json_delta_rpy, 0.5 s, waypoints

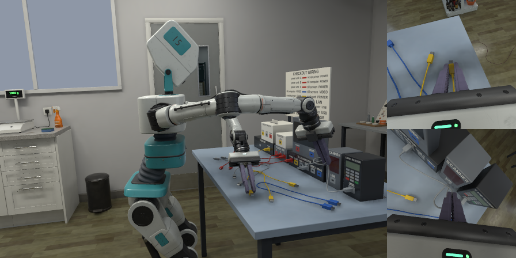R 710 -290 132, 43 15 -89, 67 -71 21, 3. L 403 -295 28, 4 -71 -71, -100 -6 0, 15. Base. Camera 192 -1325 444, -1 99 -15, 100 0 -5

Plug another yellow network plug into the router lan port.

{"right": {"position": {"x": -0.1, "y": -0.1, "z": 0.3}, "grip": 0.00}, "left": {"position": {"x": 4.3, "y": 50.9, "z": 69.4}, "rotation": {"roll": 0.3, "pitch": 0.1, "yaw": 13.8}, "grip": 0.00}}
